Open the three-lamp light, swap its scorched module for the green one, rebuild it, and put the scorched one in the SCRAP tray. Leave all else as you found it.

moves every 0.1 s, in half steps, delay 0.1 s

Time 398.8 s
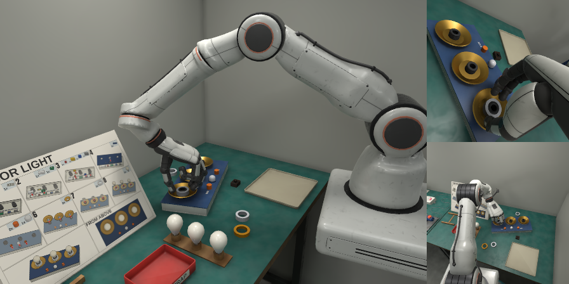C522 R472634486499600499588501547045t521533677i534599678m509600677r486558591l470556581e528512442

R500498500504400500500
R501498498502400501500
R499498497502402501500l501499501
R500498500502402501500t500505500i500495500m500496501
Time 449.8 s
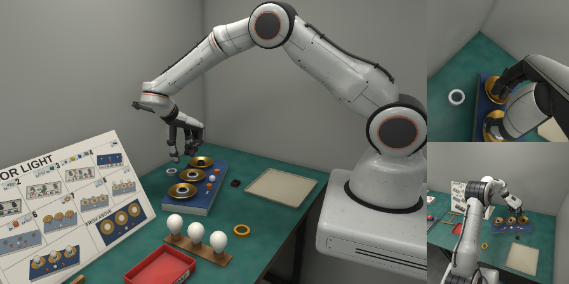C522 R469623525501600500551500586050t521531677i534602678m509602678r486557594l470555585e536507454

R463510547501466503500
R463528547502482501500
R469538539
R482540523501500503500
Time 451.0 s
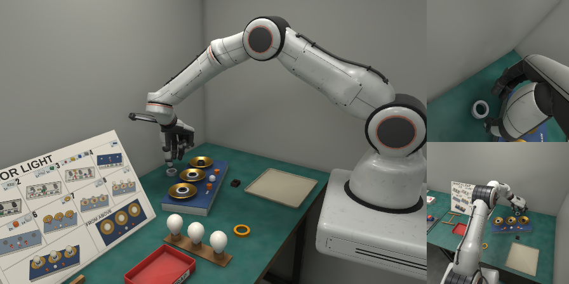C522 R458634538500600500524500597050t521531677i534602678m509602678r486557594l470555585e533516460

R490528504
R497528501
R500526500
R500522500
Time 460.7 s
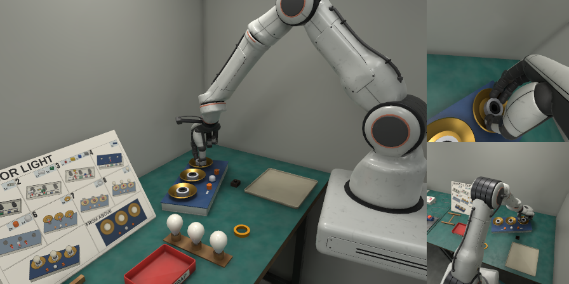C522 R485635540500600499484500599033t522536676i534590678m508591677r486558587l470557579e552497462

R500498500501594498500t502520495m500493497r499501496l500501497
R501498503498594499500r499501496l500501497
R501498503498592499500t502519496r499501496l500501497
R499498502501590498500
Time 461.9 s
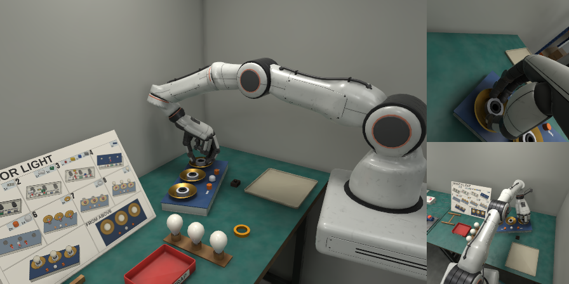C522 R485635541501600500600499496033t520538676i534591678m508593678r486561579l469560572e531545475

R501492498t501498500
R501492498500492500500t501498499i500502499m500501499
R501492498500472500500t501497500i500502500m500501500
R501494498500452500500t500496500i500507500m500504500r500499502l500499502
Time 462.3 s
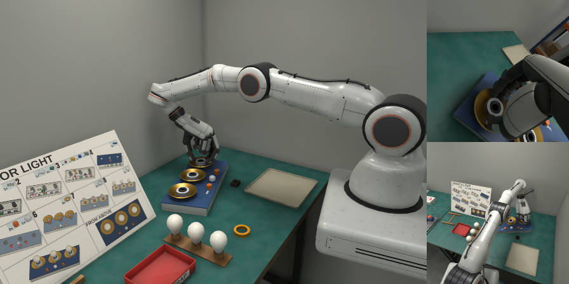C522 R485634541500600500600500494037t520536676i534593678m508596678r486561579l469560572e531545475

R502496496500444500500t500498500m500505500r500495505l501496504
R501496498500436500500i499504500r500498508l500498506
R501496498502426501500t501500500m500501500r500499505l501497505
R502496496502418501500r500500503l501499507
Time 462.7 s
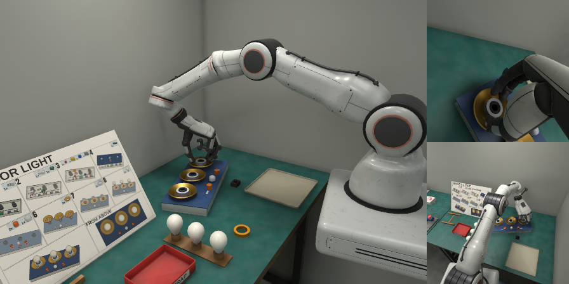C522 R485634541500600500594500535045t521533676i534599678m508600678r486557585l469557576e533527469

R502496496502412501500i500501500r500500503l501499506
R501496498502408501500r500500503l500501504
R501496498502408501500r500500503l501500502
R501498498502408501500r500500503
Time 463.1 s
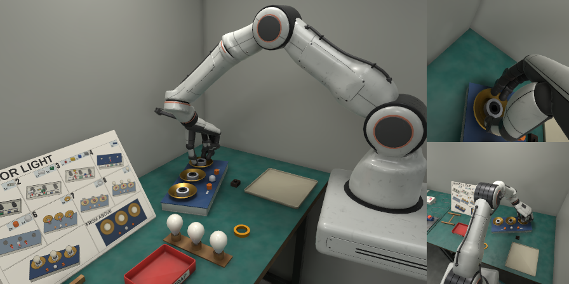C522 R485634540500600500552500585046t521533676i533600678m508600678r486557590l469556583e541508462

R503498497502408501500t500499500r500500504
R503498497500410500500t500504500i500496500m500495500
R503496499499410502500
R503498499501434503500m500495500
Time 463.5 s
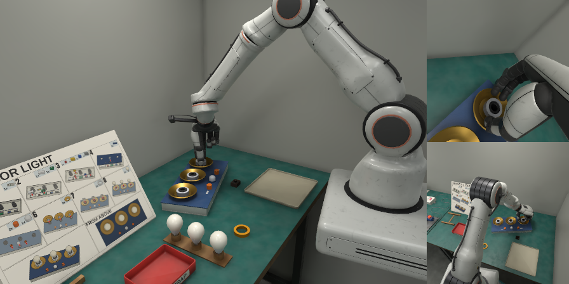C522 R485634540501600500484500599044t521533676i533599678m508599678r486557594l470555585e552496461

R504504500501470503500t500503500i500496500m500495500
Rt500498500m500495500
Ri500496500m501500500
Rt500503500i500501500m500498499r500500499
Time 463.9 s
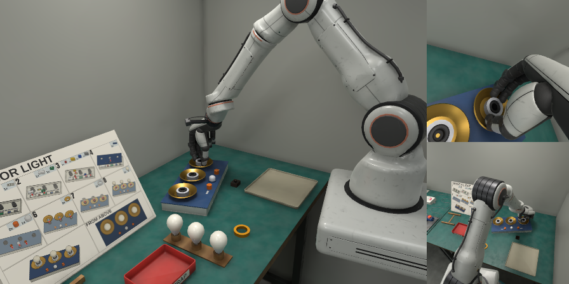C522 R485634539500600500455500589036t521536676i534594678m508594678r486557594l470555585e556495463

R501500498t501512498i500498499m500496498r500500497l500501497
Rt501517497i499494498m500492497r500500496l501500496
Rt501512498m500493498r500500496l501501496
R499498502500524500500t501514497i499494499m500492498r500500496l501501496
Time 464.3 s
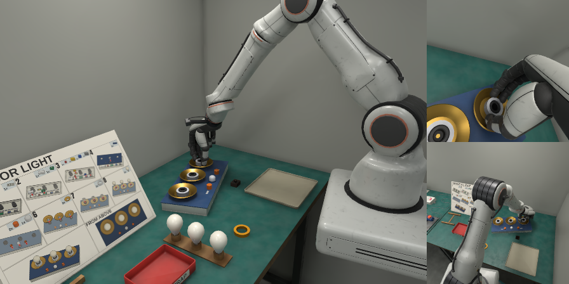C522 R485635539500600500456500590034t521538676i534593677m509593678r486557591l470556581e556495463

R500498504500562500500t501516496i499493498m500491497r500500496
R501498503500586500500t502518496r500501496l500501497
R500498500500592500500r500501496l500501497
R500498500501592498500i499495499r499501496l500501497
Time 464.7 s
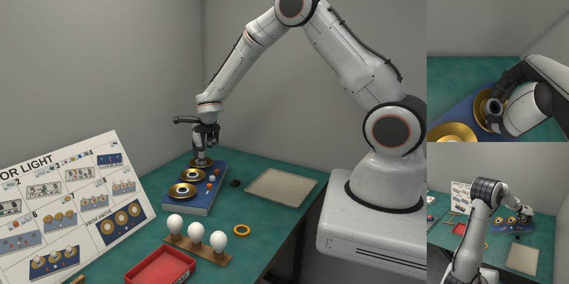C522 R485635540499600500493500600034t521537676i533591677m509592678r486557586l470557578e550497461

R500498500501592498500
R502498501501594498500r499501497l500501497
R501498503501594498500
R501498503499588497500
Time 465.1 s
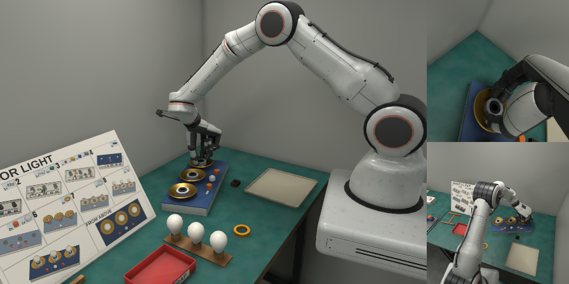C522 R485635540499600500560500580034t521537677i533592677m509592678r486558582l469558574e539510463

R502498501498584499500r500502498
R502498501500578500500
R502498501500566500500
R502498501497556501500
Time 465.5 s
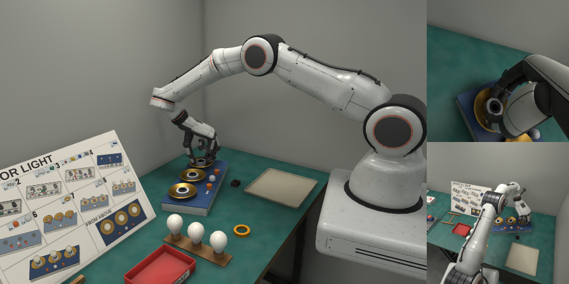C522 R485635540500600501596500529033t521538676i533592678m509593678r486560580l469559573e532529470

R502498501497552501500t502514496m499492497r500501499
R502498501500534500500t501506499i500497500m500497499
R502498501500514500500t500499500i500501500m501500500r500499500
R503496499t500498500m500501500r500499500
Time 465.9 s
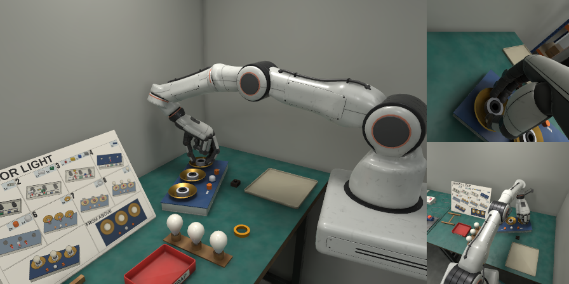C522 R485635540500600500600500493034t521538676i534593678m509594678r486561579l469559572e531546475

R501492498499498502500t500498500i500502500m500501500
R501490498500478500500t500498500i500502500m500502500
R501494498500456500500t500496500i500504500m500504500r500500501l500500501
R502496496500446500500t500497500i500504500m500505499r500499502l501497504
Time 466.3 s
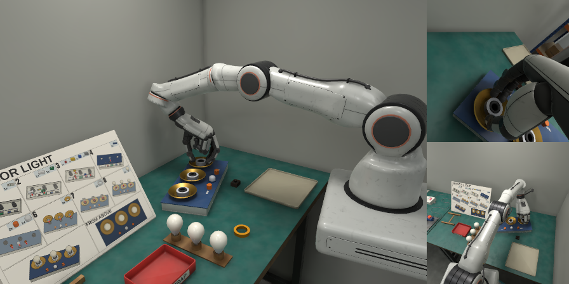C522 R485634541500600500600500498039t521536676i534595678m509596678r486560580l469559572e531543475

R501496498502438501500t501498500m500503499r500498508l501497507
R501496498502426501500i500502500m500501500r500498506l500499505
R502496496502420501500l500499503
R502496496502414501500r500500503l501500502
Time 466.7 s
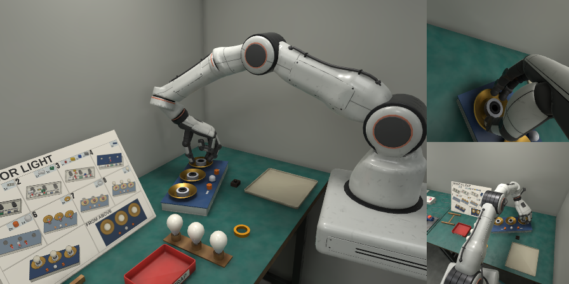C522 R485634541500600500589500545045t521533676i534599678m509600678r486558586l469556579e534523468

R501496498502408501500r500500503l501500502
R502498496503408499500r500500503l501500502
R502498496502408501500r499500503l500500502
R502498496500408500500r499500503l500500503
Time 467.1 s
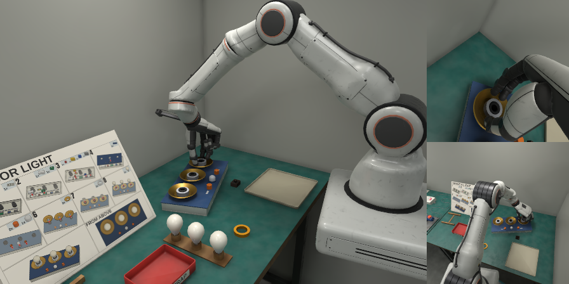C522 R485634540500600500541500591046t521533676i534600678m509600678r486557590l470556581e542505461

R503496499500410500500t500504500i500496500m500495500r500500503l500500503
R503498499501408503500
R503500497501424503500t500504500i500495500m500494500
R504502495499460502500t500503500i500495500m500495500l501500500
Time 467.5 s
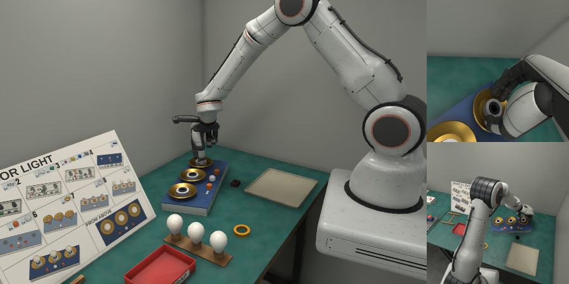C522 R484634540501600500472500596039t522536676i534597678m509596678r486557593l469556584e553495462

R502502501t499503500i500495500m500499500
R502504501t499498500i500495500
Rt500504499i500499499m500496498
Rt501512498i499496499m500492498r500500496l500500497
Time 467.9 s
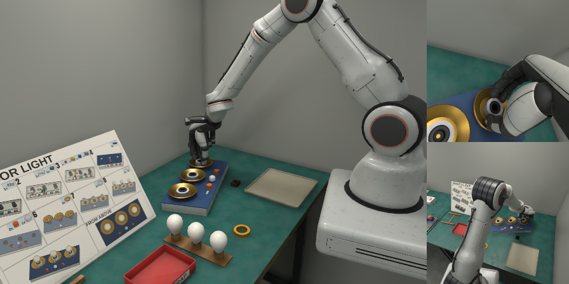C522 R485634539500600500456500590036t521537677i534592678m509595678r486557593l470556584e556494463

R503500499t502519496i498493498m499490497l501500496
R502498501500514500500m499490497r500500496
R501500503500550500500t502519495i499492498m499489496r500500496l501501496
R501500503502580501500t501517496m500490497r500500496
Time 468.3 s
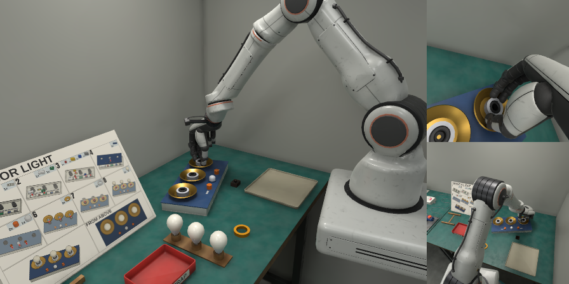C522 R485634539500600500459500591033t522538676i533592678m509594678r486557589l470556581e555495463

R502500501503590499500t501519495m500490497r500501496l501501497
R502500501501594498500r499501496l500501497
R502500501499594497500r499501496l500501497
R502500501501594498500t500519495r499501496l500501497
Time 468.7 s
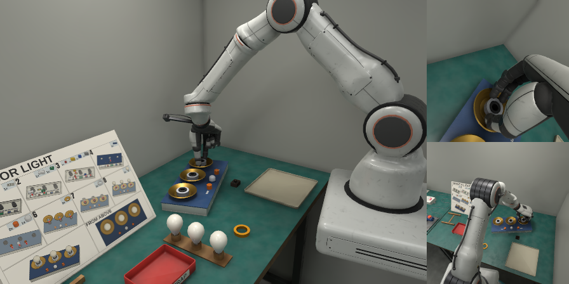C522 R484634540499600500522500597033t522538677i534591678m509593678r486558585l470557577e546501461

R502500501501592498500
R502500501498590499500r500502498l500501498
R503500499498584499500
R503500499498580499500
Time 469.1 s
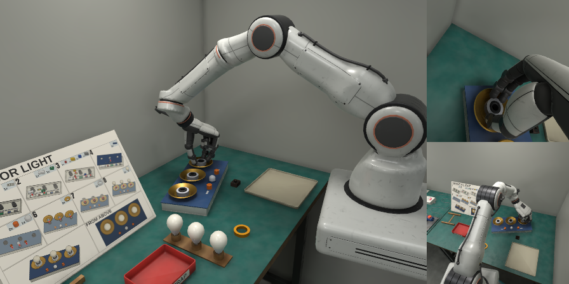C522 R485635540499600501580500560033t521538676i534591678m509593678r486559581l469559573e536517466

R503500499498570499500m500489496r499502499
R503500499498560499500
R503500499500554500500t501518496m500490496
R503500499499540502500t500509498i499497499m500495498r500500499
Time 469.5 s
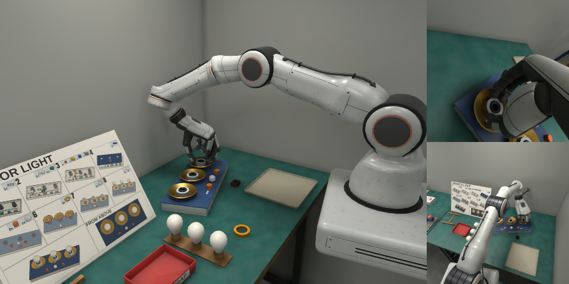C522 R485635541501600500599499510033t522539676i534591678m509593679r485561580l469559573e531537473

R501500498499518502500t501500500i500501500m499500500r500499500
R501496498t500499500m500501500
R503492499t500498500i500501500m500501500
R503492499500486500500t500498500i500502500m500501500
